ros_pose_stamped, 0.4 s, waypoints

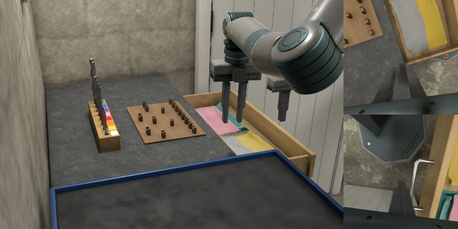R 229 -181 743, -1 0 -100, 88 48 -1, 0. L 403 218 910, 2 -1 -100, -95 -33 -1, 29. Camera 366 1246 1378, 18 -89 -41, -98 -20 -1
right_pose: {position: {x: 0.2290, y: -0.1813, z: 0.7434}, orientation: {x: -0.512, y: -0.859, z: 0.003, w: 0.003}}
right_gripper: {position: 0.0000}
left_pose: {position: {x: 0.4029, y: 0.2183, z: 0.9096}, orientation: {x: 0.814, y: -0.581, z: 0.010, w: 0.000}}
left_gripper: {position: 0.0291}

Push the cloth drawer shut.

right_pose: {position: {x: 0.2304, y: -0.1801, z: 0.7226}, orientation: {x: -0.511, y: -0.859, z: 0.001, w: 0.002}}
left_pose: {position: {x: 0.4027, y: 0.2419, z: 0.9124}, orientation: {x: 0.813, y: -0.582, z: 0.002, w: 0.003}}
